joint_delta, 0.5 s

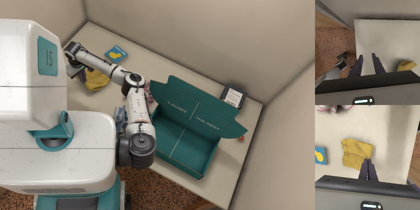R joints 72 -1 -78 61 64 -89 13, 536 39 83, 10 1 -99, -73 68 -7, 3. L joints 78 51 -89 108 77 -80 -54, 456 222 94, 8 -3 -100, 93 -36 9, 35. Torso joints 404. Base. Camera -186 -204 1179, 47 -11 -88, -3 -99 11

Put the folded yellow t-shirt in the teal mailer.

R552529536594540417519499 L500500500500500500501500 B500500500
